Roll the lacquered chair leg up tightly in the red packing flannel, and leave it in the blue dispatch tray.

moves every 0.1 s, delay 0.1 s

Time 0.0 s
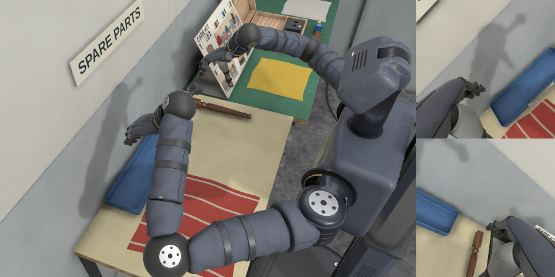C547 R509697504500600500413500550096t515488623i521606624m504606625r487607622l472604602e593684529 L466684414500600500587500450096t515512623i521394624m504394625r487393622l472396602e483669327

hold
B497500505
B491500517
B482499535
R501498496 L502498496 B474499551
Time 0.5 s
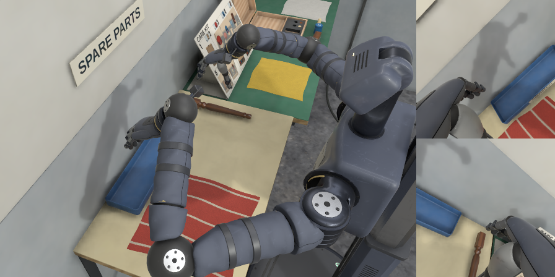C547 R507698501500600500412500547096t515488623i521606624m504606625r487607622l472604602e592684528 L467684409500600500588500453096t515512623i521394624m504394625r487393622l472396602e486669324

B468498562
R501498497 L502499496 B464498567
B463498569
B466498565
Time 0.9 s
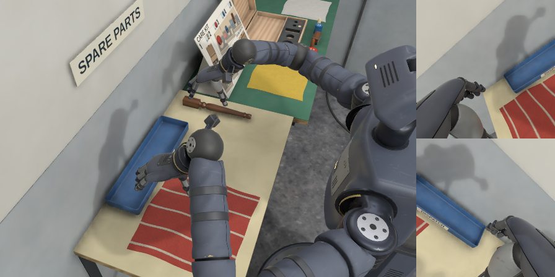C547 R502697473500600500405500530096t515488623i521606624m504606625r487607622l472604602e580684518 L480684376500600500595500470096t515512623i521394624m504394625r487393622l472396602e511669299

B470498558
B476499544
L498500502 B485499527
R499501503 B494500512
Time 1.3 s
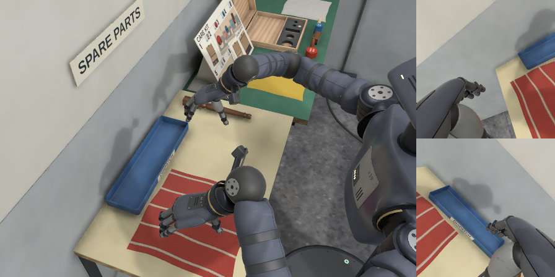C547 R502697451500600500401500515096t515488623i521606624m504606625r487607622l472604602e571684506 L495684351500600500599500485096t515512623i521394624m504394625r487393622l472396602e541669279

R498502504 L497501504
R498502503
hold
hold
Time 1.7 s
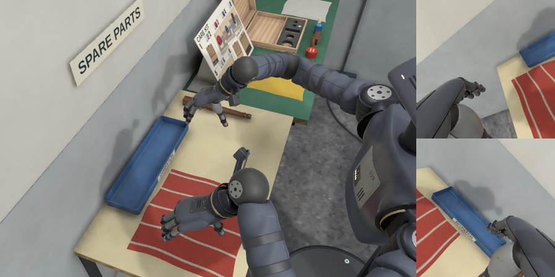C547 R501698451500600500401500514096t515488623i521606624m504606625r487607622l472604602e570684505 L495684351500600500599500486096t515512623i521394624m504394625r487393622l472396602e544669277

hold
hold
hold
hold
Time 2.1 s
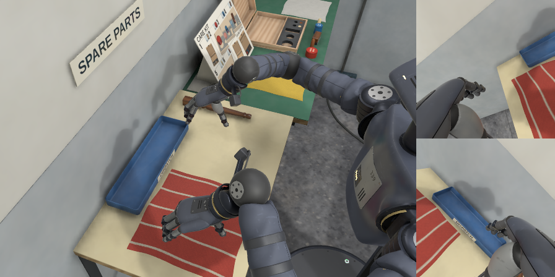C547 R501698450500600500401500514096t515488623i521606624m504606625r487607622l472604602e570684505 L496684350500600500599500486096t515512623i521394624m504394625r487393622l472396602e544669277

hold
R501502505500504500500t500504501i500496501m500496500r500496500l500497502 L498502500t500496501i500504501m500504500r500504500l500503502
R502505511500508500500t500512501i500488501m500488500r500488500l500491505 L496504501500501500500t500489501i500512501m500512500r500512500l500509505
R502509516501511500500t500510501i500487501m500488500r500488500 L494506502500502500500i500513501m500512500r500512500
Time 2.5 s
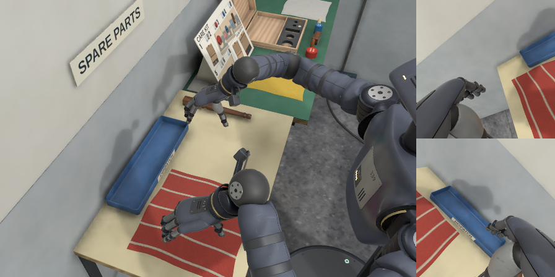C547 R502698452500600500402500518096t515490624i521603625m504604625r488604622l472603603e570684505 L495684350500600500599500486096t515510624i521397625m504396625r488396622l472397603e544669277

R503510520501513501500t500513500i500489500m500488500r500488500l501491504 L493507503500502500500t500487500i500511500m500512500r500512500l501509504
R503511523501515501500t500512500i500489500m500488500r500488500l501490503 L491510503500502500500t500488500i500511500m500512500r500512500l501510503
R503512525501517500500t500512500i500489500m500488500r500488500l501490502 L489512503500503500500t500487500i500511500m500512500r500512500l500510502
R504513526501518500500t500512500i500489500m500488500r500488500l500493501 L487513503500503500500t500487500i500511500m500512500r500512500l500512501
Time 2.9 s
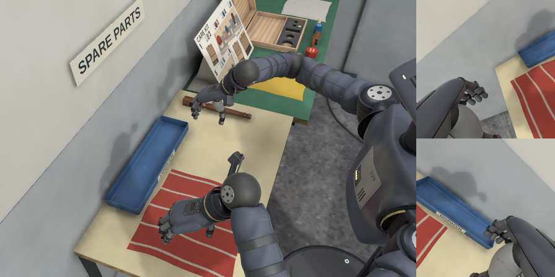C547 R503703460499600501407499537065t515507624i521586626m504587625r488587622l473589609e574685508 L492688352500600500599500483065t515494624i521414626m504413625r488413622l473411609e544671278

R504514526501518500500t500505500i500499500m500499500r500495500l500495500 L485514504500503500500t500488500i500511500m500512500r500512500l500512500
R504514527501518501500t501514498i500495499m500497499r500496500l500495500 L484516504500504500500t500490500i500507500m500510500r500510500l500510500
R503513526501518501500t500502500i500497500m500497500l500496500e508495506 L484516504500504501500t500498500i500506500m500505500r500505500l500505500
R503513526501519500500t500508499i500493499m500495499 L484516504500504501500t500498500i500504500m500503500r500503500l500502500
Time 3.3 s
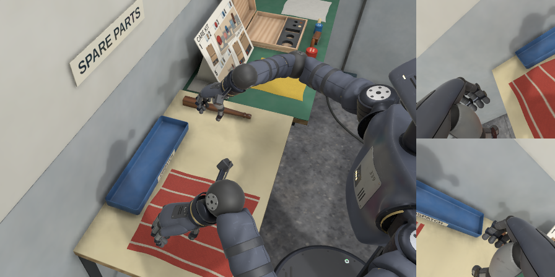C547 R504708472499600502420498560046t516519624i521579625m504581625r488579622l473581609e578687510 L485694353500600500597500478038t515480624i521426626m504427625r488426622l472425609e542674279

R503512526501518500500t499496500i500499500m500498500e507495505 L484516504500504500500i500502500m500501500l500501500
R504513526501518500500t500497500i500501500e507494505 L483517504500504500500t500492499i500504499m500503499
R504513526501518501500e505491504 L483516504500504500500t500498500i500502500m500501500
R504513526502518501500e505494504 L484516504500504500500i500499500
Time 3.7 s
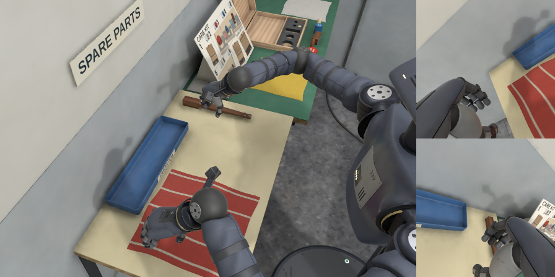C547 R506714483500600504440497580045t515518624i521577625m504578625r488578622l473580609e581684513 L478701355500600500596500472031t515476624i521430625m504429625r488428622l472426609e541677281

R503512526501518500500e504496503 L484516504501504501500i500498500
R503513526501518500500e501494501 L484516504501504501500
R503513526501518500500e501496501 L484516504500504500500
R504513526501518501500e500498500 L484516505500504500500
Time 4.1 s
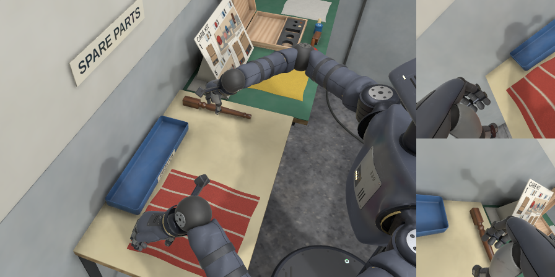C547 R508720494500600506463495593046t515517624i521577625m504578625r488578622l473580609e583682514 L471708357500600500594500466033t515477624i521429625m504429625r488428622l472426609e539680284

R504513526501518501500e501495501 L484516505500504501500
R504513526501518500500 L484516504500503501500
R503512526501518500500 L485515503500503500500
R503513526501518500500 L486513503500503500500
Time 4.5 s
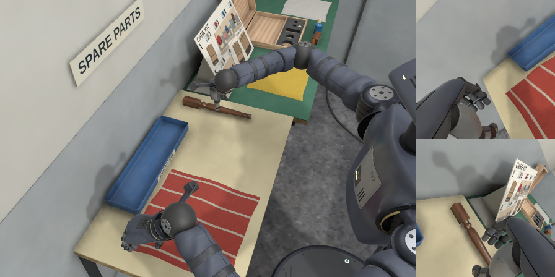C547 R509725506501600507489494599046t515517624i521577625m504578625r488578622l473580609e583680514 L464715359500600500592500461033t515477624i521429625m504429625r488428622l472426609e537683288

R503513526502517501500e496500498 L488512504500503500500
R503512524501516501500e498497499 L490510503500503501500
R503510521501515501500e497500498 L492507502
R503508516501512500500e497501498 L494505501500501500500
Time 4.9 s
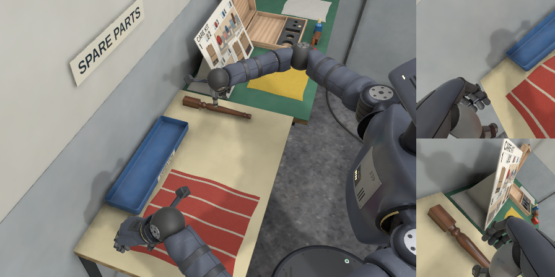C547 R511731516502600507514492599046t515517624i521577625m504578625r488578622l473580609e582681514 L459720360500600500590500457033t515477624i521429625m504429625r488428622l472426609e535685291

R502507512501509500500 L495505501500501500500
R501503507 L497503501
R500501503500502500500
hold
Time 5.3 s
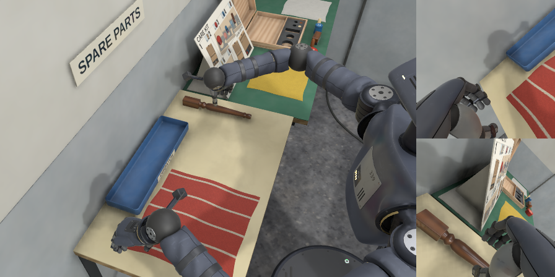C547 R511733521503600508525491596046t515517624i521577625m504578625r488578622l473580609e581681513 L457722361500600500590500456033t515477624i521429625m504429625r488428622l472426609e534686293

hold
R496507504
R492515509500499500500
R490524512
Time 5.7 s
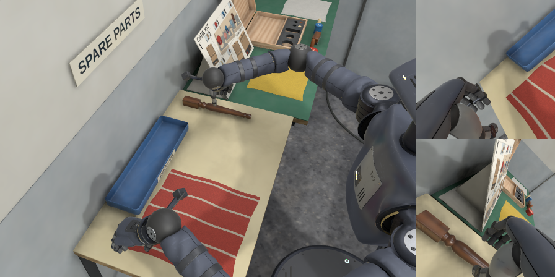C547 R510735522503600508526491596046t515517624i521577625m504578625r488578622l473580609e581682513 L458721361500600500590500456033t515477624i521429625m504429625r488428622l472426609e534686293

R489528512
R493528508
R498525503
R500519500
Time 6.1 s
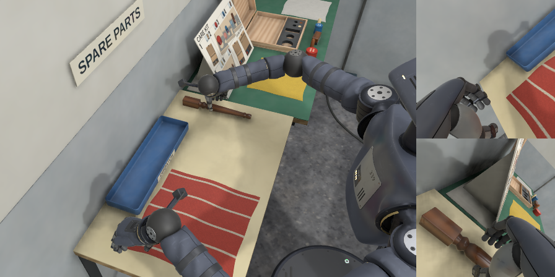C547 R507746526503600508525491596046t515517624i521577625m504578625r488578622l473580609e578686510 L458721361500600500590500456033t515477624i521429625m504429625r488428622l472426609e534686293

R500513500
R500507500
hold
L500501500
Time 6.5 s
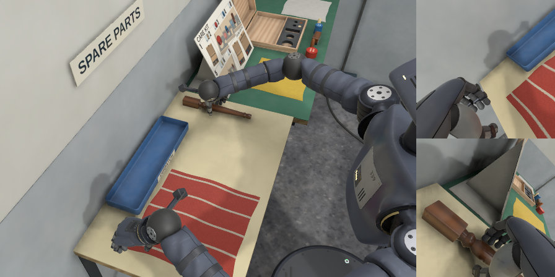C547 R507751526503600508525492596045t515517624i521577625m504578625r488578622l473580609e577688510 L458721361500600500590500456033t515477624i521429625m504429625r488428622l472426609e534686293

Rt500499501
Rt500503501i500496500m500497500r500496500l500496500
R501500501t500510500i500489500m500489500r500488500l500488500
R501498502t500511500i500488500m500489500r500488500
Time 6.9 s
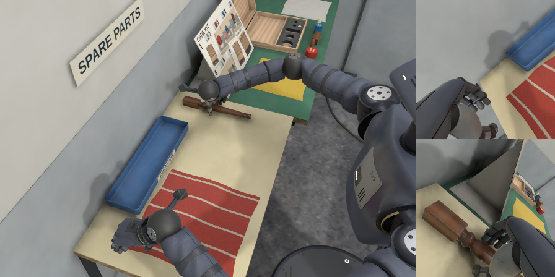C547 R507751526502600508525492597043t515518624i521575625m504576625r488576622l473578609e577688510 L458722361500600500590500456033t515477624i521429625m504429625r488428622l472426609e535686293

Rt500511500i500490500m500489500r500493500l500490500
Rt500506499i500498499m500500499r500497500l500496500
Rt502517495i500493498m500499499
Rt503528489i499487495m500497497
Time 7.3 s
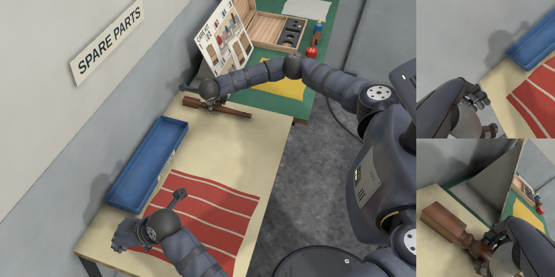C547 R507750527503600508525492597027t515526625i521567625m504567625r488566622l472566609e577688510 L458722361500600500590500456033t515477624i521429625m504429625r488428622l472426609e535686293

R500499500i499485495m500494498r500495498
Rt502527490i499481494m500491497r500494498l500498500
Rt502525491i500480494
Rt502526490l500498500
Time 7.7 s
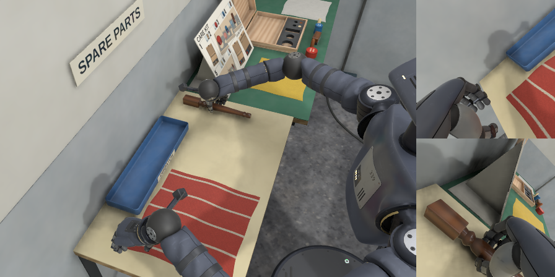C547 R507750527503600508525491597023t516529624i520568625m504567624r487565621l472565609e577688510 L458722361500600500590500456033t515477624i521429625m504429625r488428622l472426609e535686293

Rm501493498r501496499
hold
R500495499t501525491i499483495
R500486498
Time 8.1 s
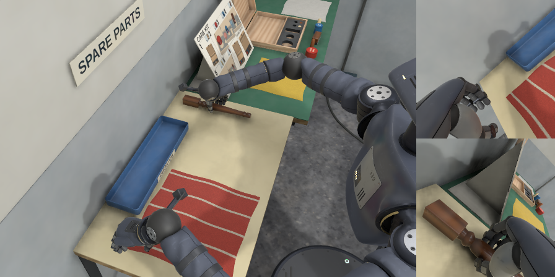C547 R507750527503600508525491596023t516529624i522567625m504566624r488565621l472564609e577688510 L458722361500600500590500456033t515477624i521429625m504429625r488428622l472426609e535686293

R499476496500499500500
R499468492t500524491i499484495m500494498
R497467482500496500500t500523492m500494499
R496472470500491500500
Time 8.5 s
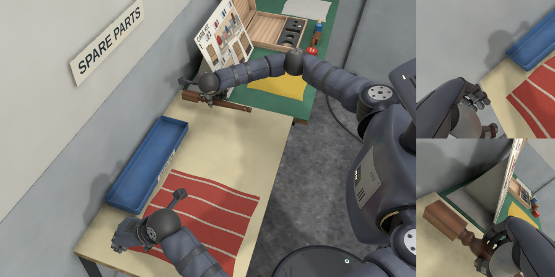C547 R506739524503600508524491597023t516529624i521567625m504566624r488565621l472564609e578684511 L458722361500600500590500456033t515477624i521429625m504429625r488428622l472426609e535686293

R495481460500486500500t500522492
R495491454500483500500i500485496r500497499
R495497451500482500500t499521493m500495498
R495499450500482500500
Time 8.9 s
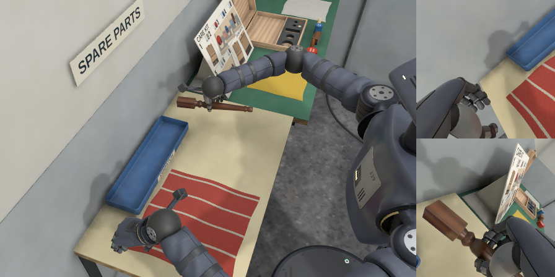C547 R504733507501600509502491600023t516528624i521567625m504566625r488565621l472564609e577681510 L458722361500600500590500456033t515477624i521429625m504429625r488428622l472426609e535686293

R494499450500482500500e487495491
R494500450500482500500t500521493i499486496e486493490
R495500451499482499500i499487496e486495489
R495500450499482499500e485499487
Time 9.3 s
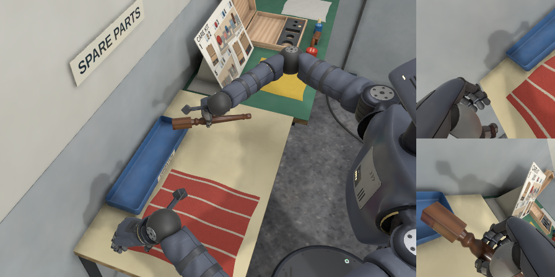C547 R501733486498600509476491597024t515528624i521567625m504566625r487565621l472564609e572680507 L458722361500600500590500456033t515477624i521429625m504429625r488428622l472426609e534686293

R495499450500482500500e484498486
R495500450500482500500e483500484
R495499451500482500500
R495499451499482500500
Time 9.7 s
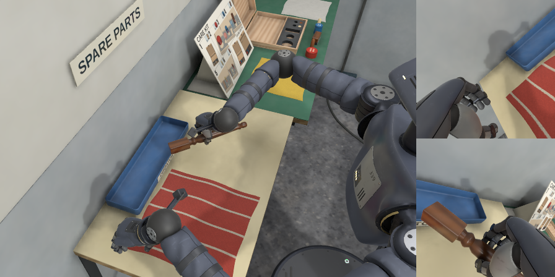C547 R499733464497600509451491587024t515528624i521567625m504566625r487565621l472564609e565680501 L458722361500600500590500456033t515477624i521429625m504429625r488428622l472426609e535686293

R495499451499482500500
R495499450499482500500
R495499450500482500500
R494500450500482501500
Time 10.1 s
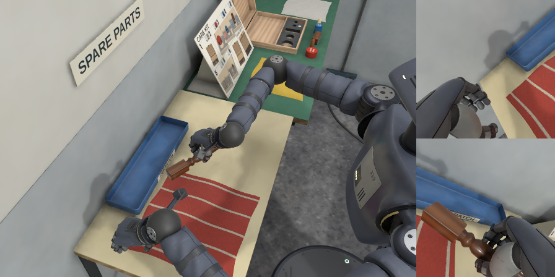C547 R496733443495600507430492571024t515528624i521567625m504566625r487565621l472564609e558680493 L458722361500600500590500456033t515477624i521429625m504429625r488428622l472426609e535686293

R494501450500483501500
R495503450500483500500
R495506449499484500500
R495509449499485500500
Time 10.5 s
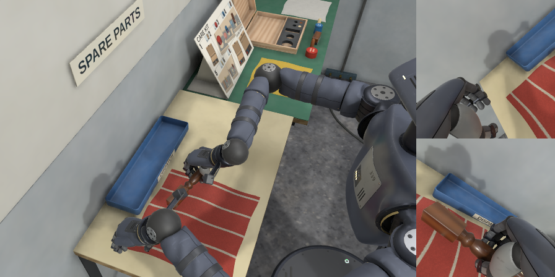C547 R493734421493600506414491551024t515528624i521567625m504566625r487565621l472564609e550680482 L458722361500600500590500456033t515477624i521429625m504429625r488428622l472426609e535686293

R495512450500486500500
R495513453500488500500
R496511461499490500500
R497508471499493501500
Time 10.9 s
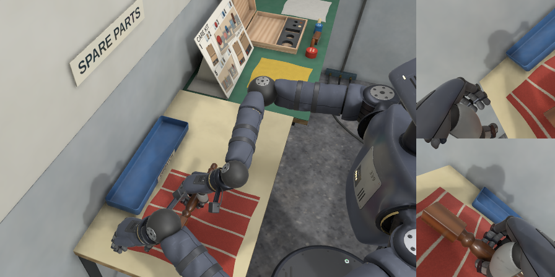C547 R491739401493600504406492533024t515528624i521567625m504566625r487565621l472564609e545682468 L458722361500600500590500456033t515477624i521429625m504429625r488428622l472426609e535686293

R498505483500496501500
R499502493500498500500
hold
hold
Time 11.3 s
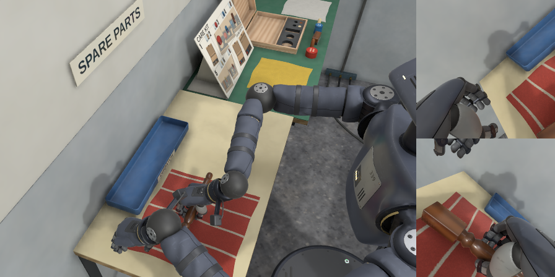C547 R490741394492600504404492528024t515528624i521567625m504566625r487565621l472564609e543683462 L458722361500600500590500456033t515477624i521429625m504429625r488428622l472426609e535686293

hold
hold
R500505501
R500511501
R501515501
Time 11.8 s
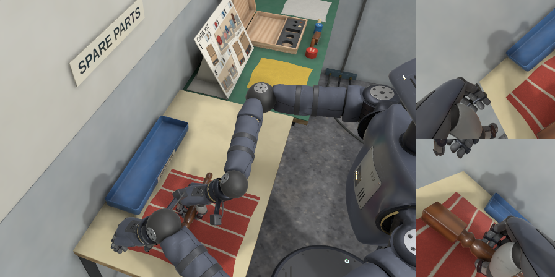C547 R490742394492600503404492528024t515528624i521567625m504566625r487565621l472564609e543684462 L458722361500600500590500456033t515477624i521429625m504429625r488428622l472426609e535686293

R501515500
R500513500
R500510500t501516495i500489497m500496498r500498499
R500506500t500505499i500496500m500499500r500499500
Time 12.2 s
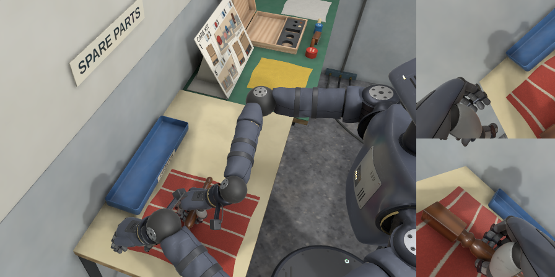C547 R490748395492600503404492528024t515528624i521567625m504566625r487565621l472564609e543687462 L458722361500600500590500456033t515477624i521429625m504429625r488428622l472426609e535686293

Rt500499500i500501500m500501500r500501500l500501500
Rt500498500i500502500m500502500r500502500l500503500
Rt500497500i500504500m500503500r500504500l500504500
Rt500497500i500504500m500504500r500505500l500505500
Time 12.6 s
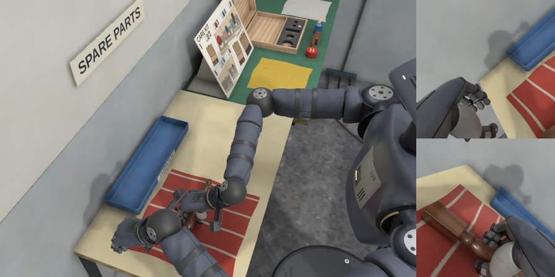C547 R489750395492600503404492528028t515525624i521568626m504567625r487566622l472565609e543688461 L458722361500600500590500456033t515477624i521429625m504429625r488428622l472426609e535686293

Rt500494500i500506500m500506500r500507500l500510500
Rt500495500i500503500
Rt500497500
hold
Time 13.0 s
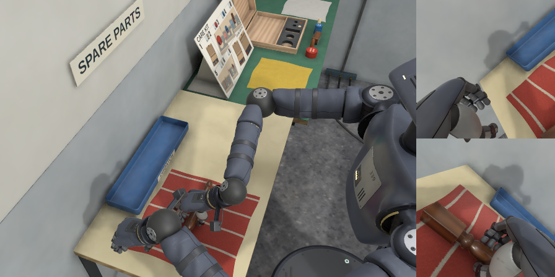C547 R490750395492600503404492528039t515520624i521574626m504573625r487573622l472575609e543688461 L458722361500600500590500456033t515477624i521429625m504429625r488428622l472426609e535686293

Rr500501500
hold
hold
R501490500t500499500i500501499m500501500r500501500l500501500 L499503504
R500479500t500503500i500497499m500497500r500497500l500497500e500493504 L499507509
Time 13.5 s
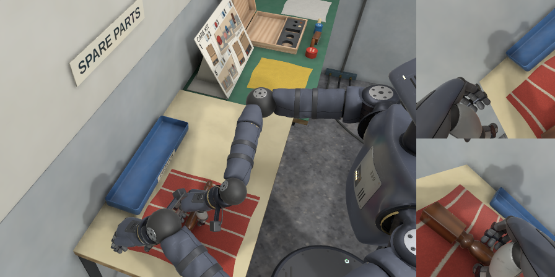C547 R490749395492600503404492528040t515519624i521574626m504574625r487575622l472577609e543688461 L458722361500600500590500456033t515477624i521429625m504429625r488428622l472426609e535686293

R499470503t501506500i500496500m500499500 L499512515500499499500
R497467509t500503500i500498500m500498500 L498516520
R491477525499501498500t501506499i500498500m500499500 L497520526500498500500
R485491541499501497500t501513497i500494499m500496499 L496522528500498500500
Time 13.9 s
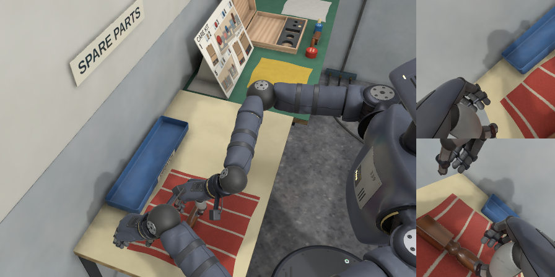C547 R489737397492600503404492528034t515523624i521571625m504573625r487572621l472574609e543683464 L457727368501600500590499457033t515478624i521429625m504429625r488428622l472426609e533688297

R482501552499501496500t500501500i500499500m501500500 L496524529500498500500e492507524
R481503553498500496500t499495501i500502500m500500501 L497526527499498499500
R481504552498500497500i500504501m500501501 L497526520
R482507550499501497500 L499527512500499500500
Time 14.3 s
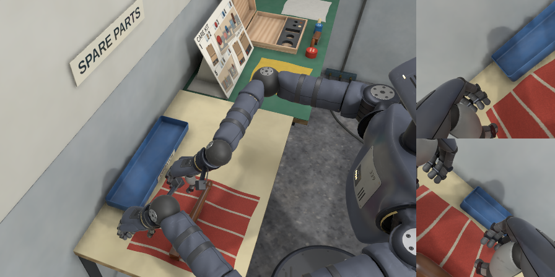C547 R481737419498600501404498529031t515525624i521570625m504572625r487572621l472574609e548680478 L455738380502600499591498460033t515478624i521429625m504429625r488428622l472426609e530692307

R486515541499501497500 L499525505
R490524530 L500523502
R494527516500500499500 L500517500
R498525506 L500512500
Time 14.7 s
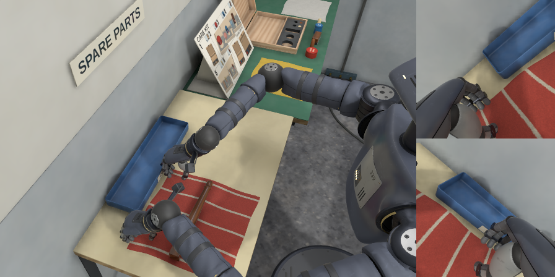C547 R476745435502600500405502530034t515523624i521572626m504572625r487572621l472574609e553683486 L455748382502600499592498460033t515478624i521429625m504429625r488428622l472426609e530697312

R500519500 L500508500
R500513499 L500507499
L500504500
R501504500 L501504500m500499500
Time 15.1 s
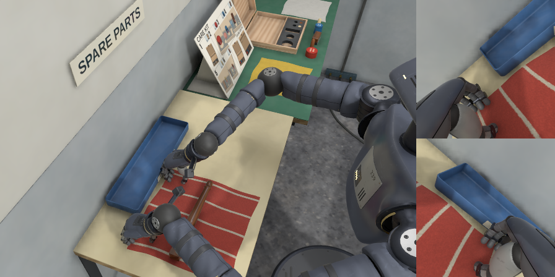C547 R476751435501600500405501530033t515523624i521571625m504571625r487572621l472574609e554686486 L455751382501600500592499460033t515478624i521429625m504429625r488428622l472426609e530699312

hold
hold
R503504499t500504500i500496500m500496500r500496500l500496500 L502503499t500496500i500503501m500503501r500504500l500504500
R504504499t500505500i500495500m500495500r500495500l500495500 L503503499t500495500i500504500m500504500r500505500l500505500
R505504498m500495500r500495500l500495500 L504504498t500495500i500505500m500505500r500505500l500505500
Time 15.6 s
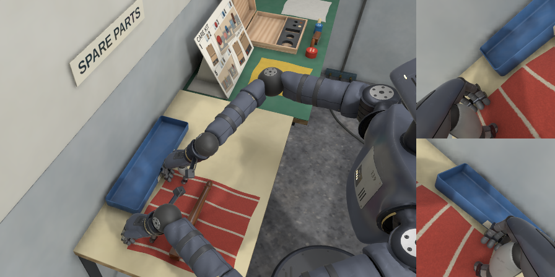C547 R476751435501600500405501530033t515524624i521571626m504571625r487571621l472573609e554687486 L455751382501600500592499460033t515477624i521429625m504429625r488429622l472427609e530699312

R505503498t500504500i500494500m500495500r500495500l500495500 L505504497t500496500i500506500m500505500r500505500l500505500
R505503498t500503500i500495500m500495500r500495500l500494500 L505503497t500496500m500505500r500505500l500505500
R505503499t500503500i500495500m500495500r500495500l501494500 L505503497t500496500i500505500m500505500r500505500l500505500
R505502499t500503500i500494500m500495500r500495500l501494500 L505503498t500496500i500506500m500505500r500505500l500505500
